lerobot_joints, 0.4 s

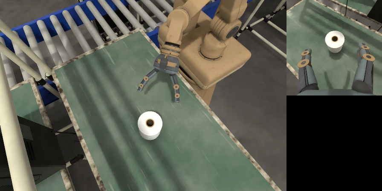R joints 91 7 115 55 39 -9, 163 -388 992, 48 -59 -64, -77 -63 0, 106, tips 0 -63 122, 10 63 123, -10 63 123. Torso joints 363. Camera 326 -535 1443, -37 20 -91, 52 85 -3
{"j1.pos": 91.2, "j2.pos": 7.5, "j3.pos": 114.7, "j4.pos": 54.7, "j5.pos": 38.6, "j6.pos": -9.5, "grip.pos": 100, "thumb_x.pos": 0.0, "thumb_y.pos": -63.3, "thumb_z.pos": 122.2, "index_x.pos": 9.7, "index_y.pos": 62.7, "index_z.pos": 122.9, "middle_x.pos": -9.7, "middle_y.pos": 63.1, "middle_z.pos": 123.3, "t1.pos": 362.7}

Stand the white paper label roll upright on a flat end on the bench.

{"done": true}
